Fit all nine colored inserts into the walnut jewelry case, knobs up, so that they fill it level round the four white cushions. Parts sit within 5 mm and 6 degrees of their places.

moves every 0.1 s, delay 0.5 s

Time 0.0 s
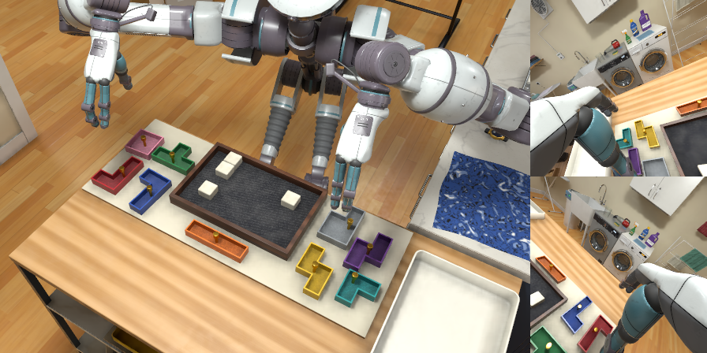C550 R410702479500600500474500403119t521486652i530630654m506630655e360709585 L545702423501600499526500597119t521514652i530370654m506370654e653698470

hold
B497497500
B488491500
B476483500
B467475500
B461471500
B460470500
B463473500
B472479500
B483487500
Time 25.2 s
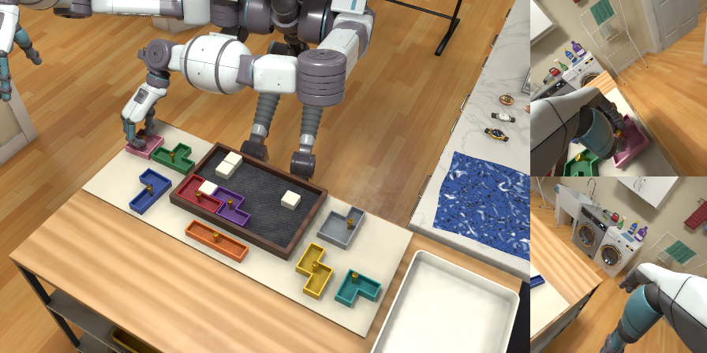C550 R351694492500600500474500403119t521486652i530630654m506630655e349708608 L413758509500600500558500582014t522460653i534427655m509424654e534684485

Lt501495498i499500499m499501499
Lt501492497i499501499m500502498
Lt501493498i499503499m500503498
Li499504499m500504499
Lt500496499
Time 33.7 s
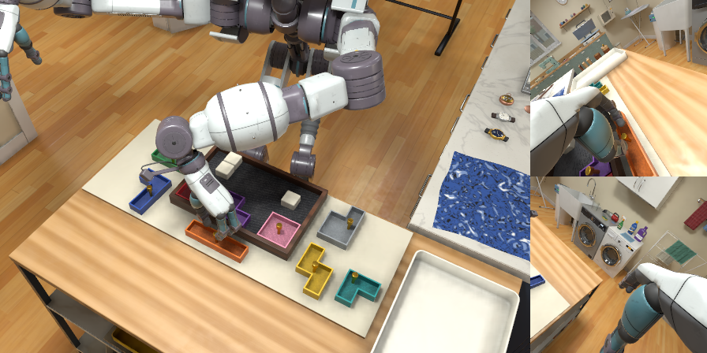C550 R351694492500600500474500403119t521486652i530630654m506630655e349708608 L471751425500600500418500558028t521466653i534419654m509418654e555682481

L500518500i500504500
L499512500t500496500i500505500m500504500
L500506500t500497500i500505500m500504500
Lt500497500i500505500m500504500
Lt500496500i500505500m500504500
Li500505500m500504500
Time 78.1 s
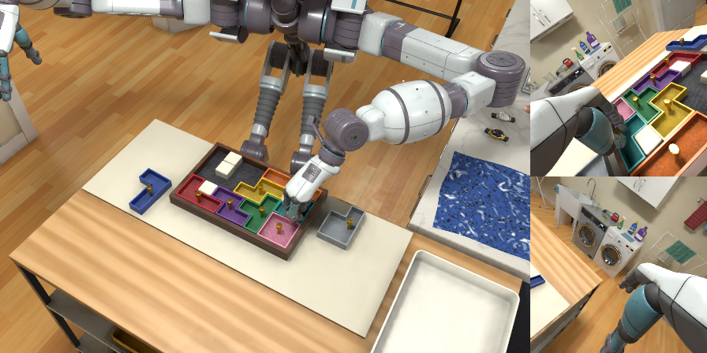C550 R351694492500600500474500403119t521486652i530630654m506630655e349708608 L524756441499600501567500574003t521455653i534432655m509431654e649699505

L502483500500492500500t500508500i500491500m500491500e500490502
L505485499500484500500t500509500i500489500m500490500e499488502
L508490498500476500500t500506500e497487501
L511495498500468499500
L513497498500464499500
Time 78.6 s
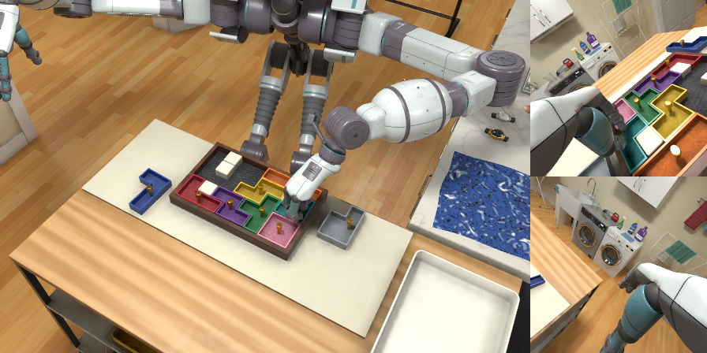C550 R351694492500600500474500403119t521486652i530630654m506630655e349708608 L524753441499600501567500575008t521457653i534430655m509429654e649699505

L513499498500462499500
L513500497500461499500e480487488
L512501497500461498500e475486485
L513501498500462498500e473487485
L513501498501462498500e472487485
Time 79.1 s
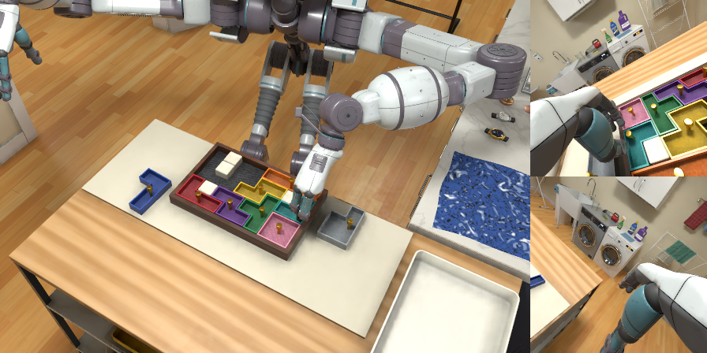C550 R351694492500600500474500403119t521486652i530630654m506630655e349708608 L528748441498600500531500595027t521466653i534418655m509418654e647693506

L513500497501461498500
L513499497501461498500
L513501498501462498500
L513501497501462498500e474490489
L513501497501461498500e473483492
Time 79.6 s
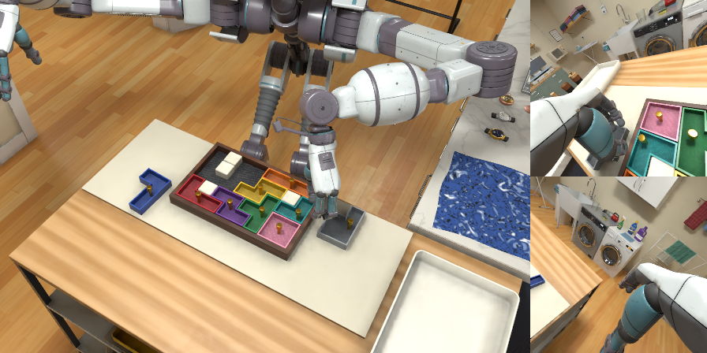C550 R351694492500600500474500403119t521486652i530630654m506630655e349708608 L535748440498600499462500593027t521466653i534418655m509418654e638688500

L513500498501461498500e474476496
L513500498501462499500e477482496
L513499497501462499500e481488496
L514500497501461499500e484490497
L514500497501461499500e486489499
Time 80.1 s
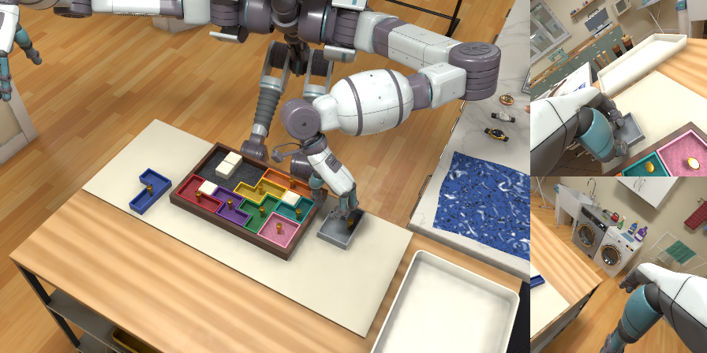C550 R351694492500600500474500403119t521486652i530630654m506630655e349708608 L542748438499600499411499546027t521466653i534418655m509418654e625684493

L513500497501462500500e490491500
L512501498501463500500e496497500
L512502498501465500500e500504498
L511505498501471500500e503507498
L509507498501477500500
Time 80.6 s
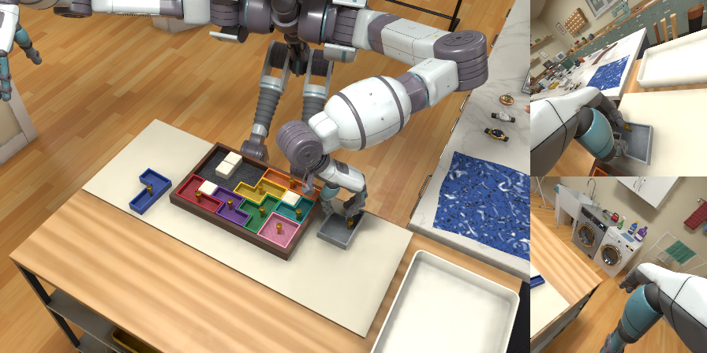C550 R351694492500600500474500403119t521486652i530630654m506630655e349708608 L550747437500600499403500476027t521466653i534418655m509418654e615676491

L505509499500485500500
L502510499500493500500e505511498
L501506500500498500500e503508498
L501503500e502505499
L500500500500500500500
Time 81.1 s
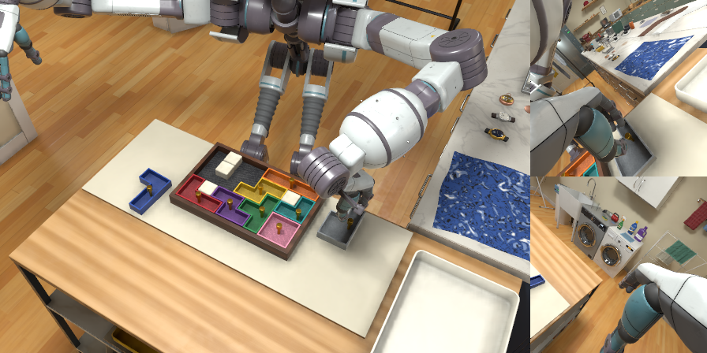C550 R351694492500600500474500403119t521486652i530630654m506630655e349708608 L556749436500600500434500425027t521466653i534418655m509418654e613675491

hold
L499501500t501498500i500503500m500501500
L500508500t501494500i500506500m500504500
L501515499i500506500
L501515499i500506500m500504500
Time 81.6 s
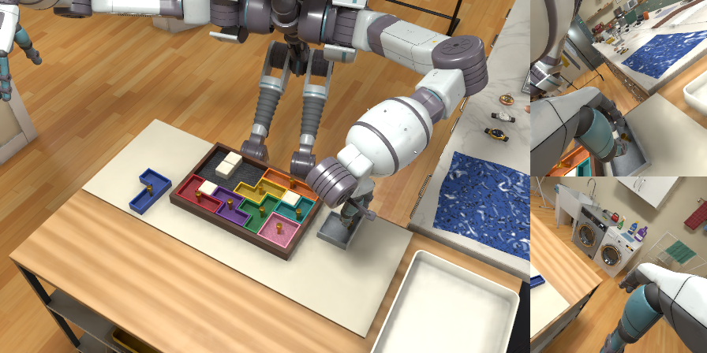C550 R351694492500600500474500403119t521486652i530630654m506630655e349708608 L557752436500600500442500418027t521466653i534418655m509418654e615679490

L500511500t500496500i500506500m500504500
L499506501i500506500m500504500
Lt499496500i500506499m500504500
L500500500t499496500i500507499m500505500
Lt500496500
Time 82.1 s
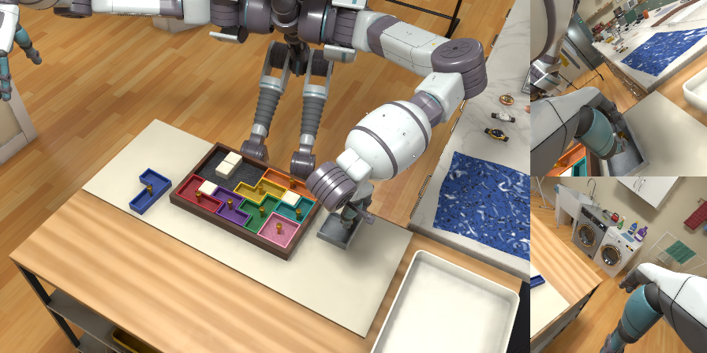C550 R351694492500600500474500403119t521486652i530630654m506630655e349708608 L557756436500600500442500418018t522461653i534424655m509422654e615680490

Lt500501500i500499500m500505500
Lt501497499i499500500m500501499
Lt501493497i499502499m500502498
Lt500493498i499503499m500500499
hold
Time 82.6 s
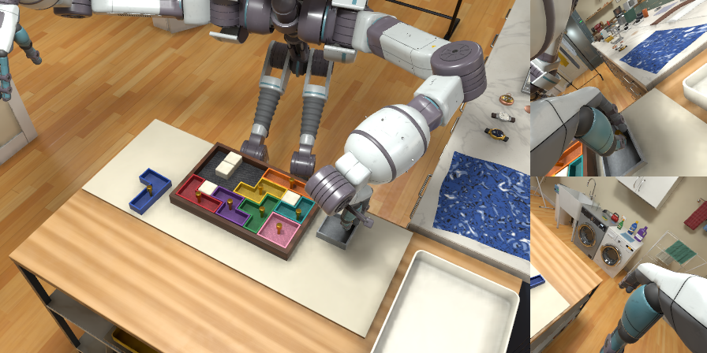C550 R351694492500600500474500403119t521486652i530630654m506630655e349708608 L557758436500600500442500418006t521457653i534433655m509428655e615682489

Lm500502499
hold
hold
L500494500
L500487500i499503499
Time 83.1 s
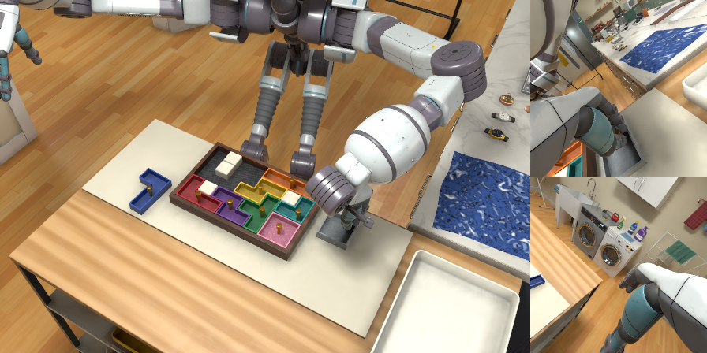C550 R351694492500600500474500403119t521486652i530630654m506630655e349708608 L557758436500600500442500418004t521455653i534433654m509429654e615682489

L500477500m500503499e499488504
L499470501500502500500t500495499e496480506
L490466505500512500500e489470508
L481470511500523500500t501494498e484467508
L474481515501531500500t501493498e484474506
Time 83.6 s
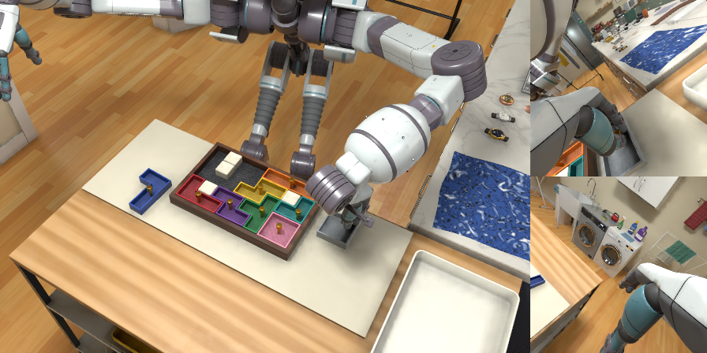C550 R351694492500600500474500403119t521486652i530630654m506630655e349708608 L557757436500600500442500418004t521455653i534433654m509428654e615682489

L470493517501535500500m500504498e487485503
L470500517500537500500e489490501
L470501517500538500500e491490502
L470499517500537500500e493491502
L470499518500537500500e494493502
